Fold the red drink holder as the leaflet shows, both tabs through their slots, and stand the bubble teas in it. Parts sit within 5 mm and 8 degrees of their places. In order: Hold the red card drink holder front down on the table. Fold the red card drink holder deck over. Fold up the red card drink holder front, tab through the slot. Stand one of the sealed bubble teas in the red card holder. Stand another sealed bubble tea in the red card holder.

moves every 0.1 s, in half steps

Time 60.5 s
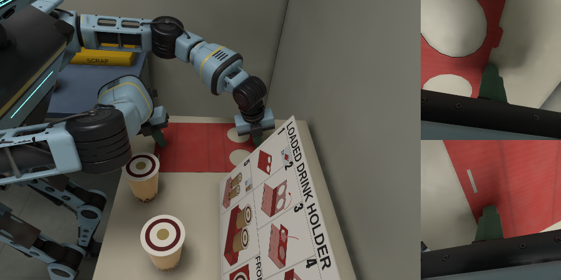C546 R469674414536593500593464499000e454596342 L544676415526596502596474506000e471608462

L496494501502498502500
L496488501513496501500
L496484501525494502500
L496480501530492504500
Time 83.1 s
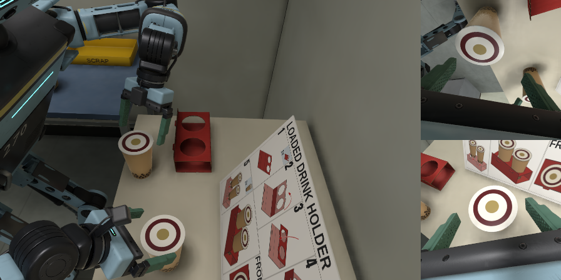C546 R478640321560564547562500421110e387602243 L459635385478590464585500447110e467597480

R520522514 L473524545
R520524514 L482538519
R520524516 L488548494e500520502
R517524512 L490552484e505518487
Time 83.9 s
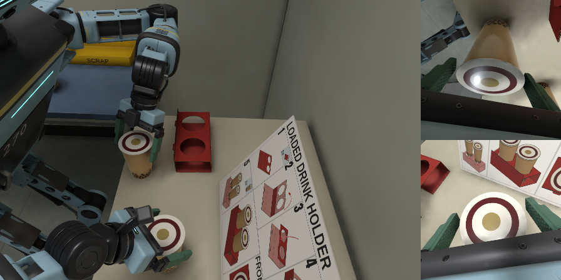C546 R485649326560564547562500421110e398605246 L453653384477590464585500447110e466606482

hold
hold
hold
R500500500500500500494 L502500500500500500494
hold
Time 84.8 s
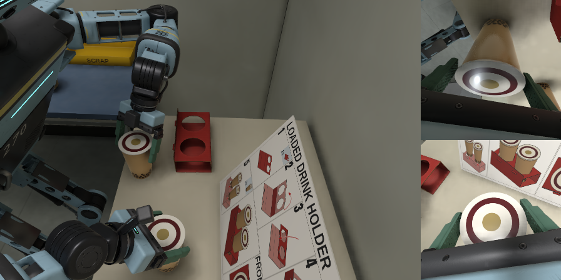C546 R485649326560564547562500421093e398605246 L453653384477590464585500447104e466607482

R500500500500500500494 L500500500500500500494
hold
R500500502500500500494 L500500500500500500494
hold
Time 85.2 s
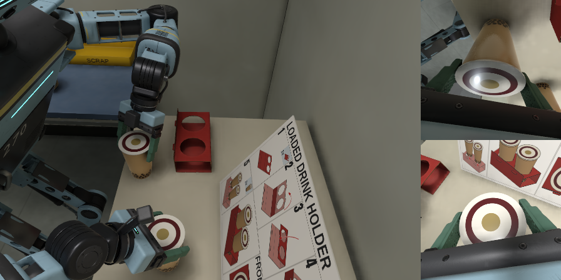C546 R485649326560564547562500421090e398605246 L453653384477590464585500447092e466607482

L500500500500500500494
R500500500
L500500500500500500494
hold
R500498500 L500496502
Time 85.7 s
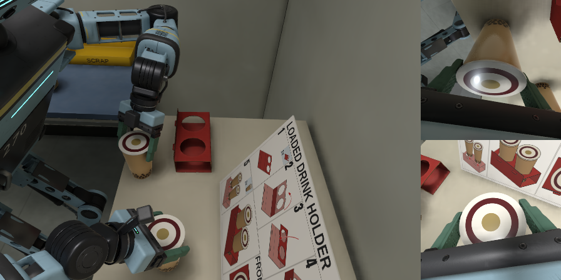C546 R485649326560564547562500421090e398605246 L453653384477590464585500447089e466607482

R500480500 L500480502
R500456500 L500460500
R500430502 L500436498
R501414506 L500422502e502456498
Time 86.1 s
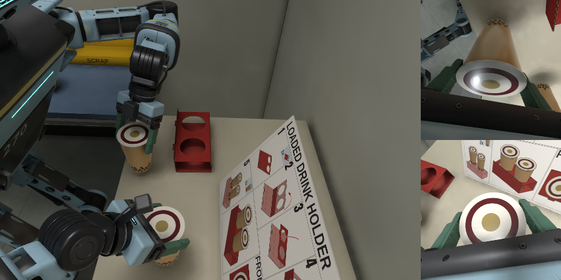C546 R485638326560565547562500421090e398602246 L453643384477590464585500447089e466603482

R503414524500496500500 L509418510500496500500e496454511
R507428548500492500500 L519428520500492500500e491462516
R512454571502488498500 L529450526498482500500e486476528
R514480587502486498500 L534472533498472500500e480488539
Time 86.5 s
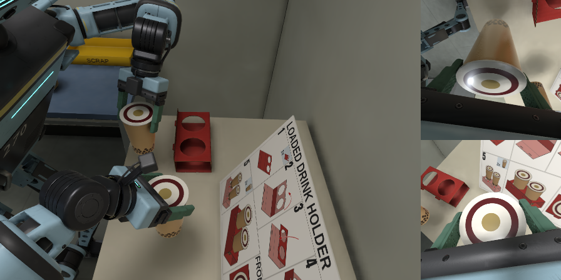C546 R486626338557564552567500426090e406597249 L458631389481590462590500456089e464595485

R513494593500486500500 L539486538500468500500e477492544
R513496593500486500500 L545492543500468498500e474494547
R513498593500484500500 L547498545500468500500e473498545
R513498593500484500500 L548498547500466500500
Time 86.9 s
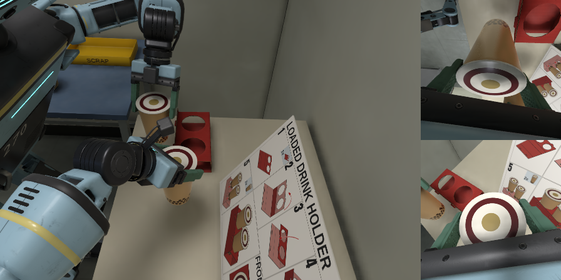C546 R489625359550564558575500434090e423596259 L468630398491590458598500479089e459594495

R511498592500486500500e566494557 L548496547500466500500
R511498592500486500500e563492562 L548498547500468500500
R511496594500484498500e560496564 L548498547500468500500
R513496591500484498500e554494566 L546498549500468500500
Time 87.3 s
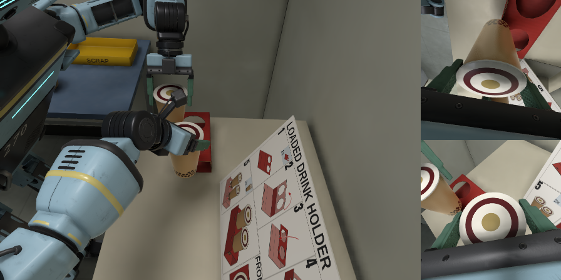C546 R492625380544564563582500443090e437595272 L478630408501590457600500504089e453595503

R513498591502486500500e551496572 L546498547500468500500
R511500592502486500500e548502575 L545500545500468500500
R510508588500490500500e541502571 L546506547502478498500
R511512577500494500500 L546512547
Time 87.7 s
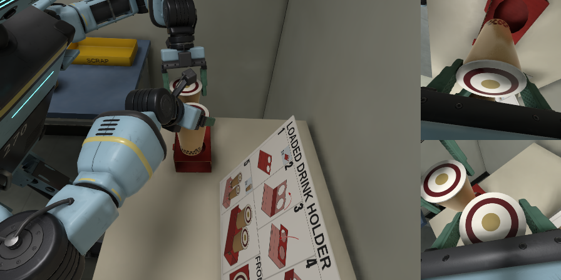C546 R495627399538564567587500451090e447595288 L488631419510591459597500522089e448595509

R509512559 L536514539500498500500
R507512539 L525512527
R502506520 L513502513
hold
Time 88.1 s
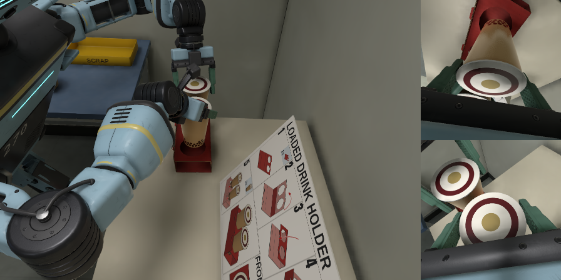C546 R496629407537564567587500451090e451597297 L493633424510590458597500523089e446597511

hold
hold
hold
hold
R499514496 L498514498
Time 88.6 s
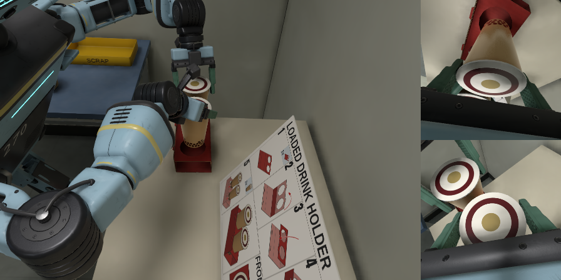C546 R496629407537564567587500451090e451597297 L493634424510590459597500523089e446597511

R501532496 L497532497
R500544498 L498544498
R500544498 L500544500
R498546498e500522500 L498546500
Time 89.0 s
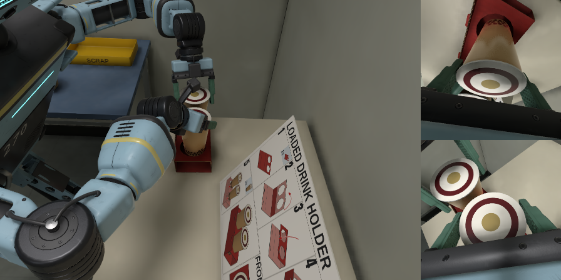C546 R497639406538564567587500451090e451602297 L493644423510590458597500523089e446601511

R498544498e500520500 L498544500
R498534500 L498534500e498504502
R498524500 L500524502e497502503
R498518498 L500516502e498508500
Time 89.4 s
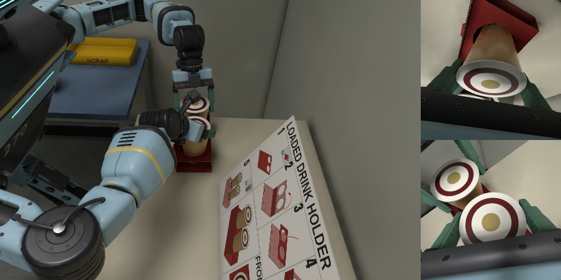C546 R497647407538564567587500451090e451606297 L493651423510590458597500523089e445603511

R498514498 L500514500e500506500
R498510498 L498508500
hold
hold
R500498500500500500500
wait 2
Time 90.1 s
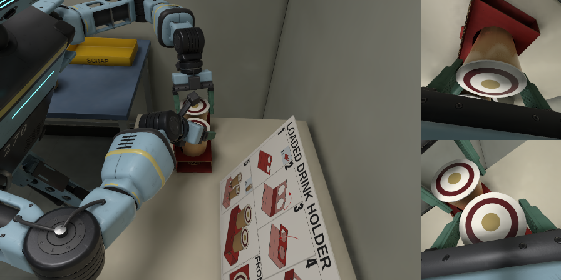C546 R497648407538564567587500451090e451608297 L493653423510590458597500523089e445604511

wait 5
R500498500500500500520 L500500500500500500520
R500500500 L500502500
hold
hold
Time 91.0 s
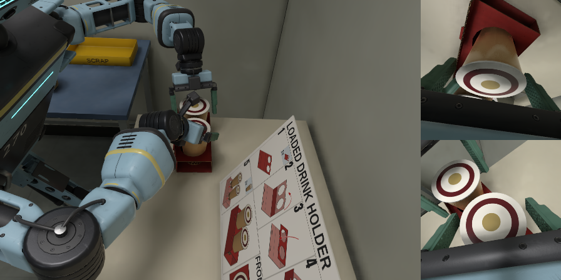C546 R497648407538564567587500451110e451607297 L493653423510590458597500523109e445604511

hold
R494492491 L499486504
R487478478 L496466511
R482458465 L492440520
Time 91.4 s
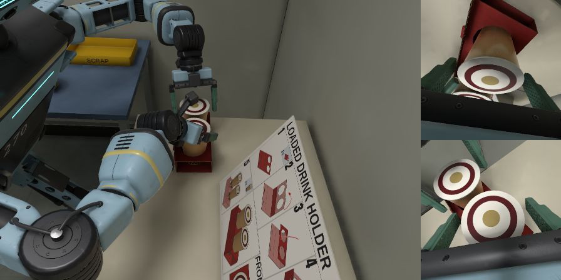C546 R495646404538564567587500451110e450606295 L493650424510590458597500523109e444603512

R475440454 L492420528
R472430451 L493410530
R472430451e475454454 L492410528
R477440460e477456460 L493424524e487472505
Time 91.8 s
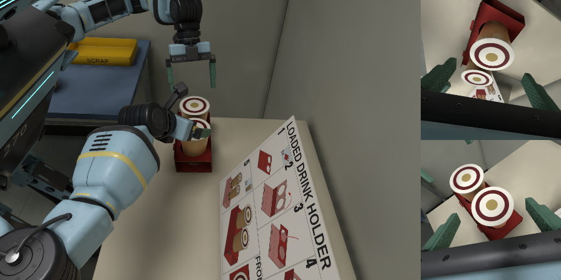C546 R490632394538564567587500451110e445598284 L491631431510590458597500523109e441598515

R483454469 L494442520e491472506
R492470481 L499464513
L499488504
R500498500
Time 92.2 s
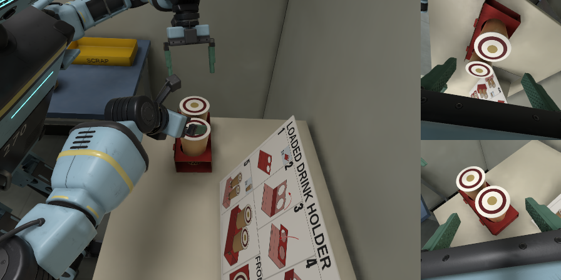C546 R487625390538564567587500451110e442594280 L490623434510590459597500523109e440594516

hold
hold
hold
hold
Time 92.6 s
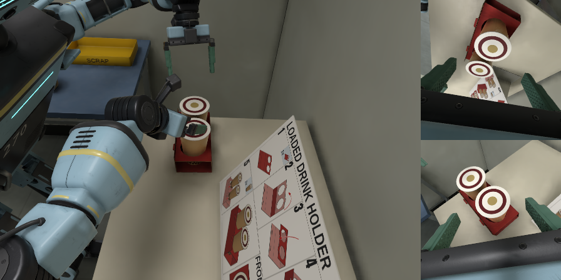C546 R487625390538564567587500451110e442594280 L490623433510590459597500523109e440594516

hold
hold
hold
hold
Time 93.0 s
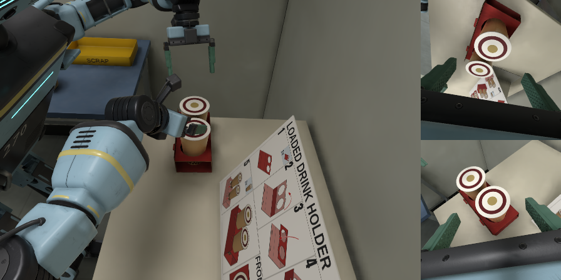C546 R487625390538564567587500451110e442594280 L490623433510590459597500523109e440594516

done
